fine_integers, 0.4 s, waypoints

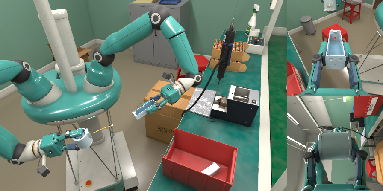R 469 42 191, 17 97 15, -3 15 -99, 52. L 405 311 195, 16 -95 -28, -99 -13 -10, 29. Camera 950 140 696, -76 22 -61, 31 95 -5
46867,4214,19101,-14150,1637,-968,5218,40514,31089,19507,14985,-14168,12308,2888

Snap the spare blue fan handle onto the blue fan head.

46855,4214,19113,-14142,1627,-966,4273,43696,24559,20021,14742,-12690,11916,41
